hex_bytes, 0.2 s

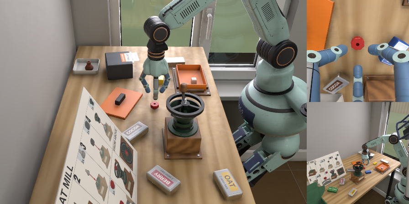R 25 716 1037, 1 100 0, 88 -1 -47, 42, tips 0 -29 146, 25 14 146, -25 15 146. Base. Camera 792, 2 59 81, 100 -3 0

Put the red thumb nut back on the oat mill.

800800813800800800B47800800800800800800800800800800800800
